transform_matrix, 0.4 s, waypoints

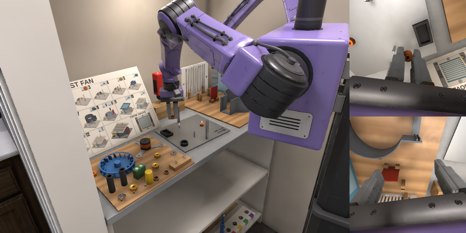R 432 -362 172, 0 0 -100, 0 100 0, 94. L 509 -44 84, 0 1 -100, 79 62 1, 16. Base. Camera -16 702 522, 51 -74 -44, -84 -55 -5
right matrix: -1.000 0.002 0.005 0.432 0.002 1.000 0.000 -0.362 -0.005 0.000 -1.000 0.172; gripper: 0.094
left matrix: -0.618 0.786 0.004 0.509 0.786 0.618 0.013 -0.044 0.008 0.011 -1.000 0.084; gripper: 0.016
base: 0.000 0.000 0.000

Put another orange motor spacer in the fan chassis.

right matrix: -1.000 0.002 0.004 0.432 0.002 1.000 0.000 -0.362 -0.004 0.000 -1.000 0.172
left matrix: -0.562 0.827 0.001 0.496 0.827 0.562 0.005 -0.077 0.003 0.003 -1.000 0.059; gripper: 0.000
